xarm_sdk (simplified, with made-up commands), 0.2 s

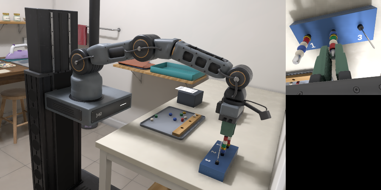R 693 20 128, 0 0 -100, -1 -100 0, 11. Base. Camera 829 -760 477, -50 81 -32, 84 54 8
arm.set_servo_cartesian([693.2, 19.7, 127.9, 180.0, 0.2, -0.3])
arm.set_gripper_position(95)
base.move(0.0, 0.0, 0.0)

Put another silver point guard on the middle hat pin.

arm.set_servo_cartesian([693.2, 19.7, 127.8, 180.0, 0.2, -0.3])
arm.set_gripper_position(231)
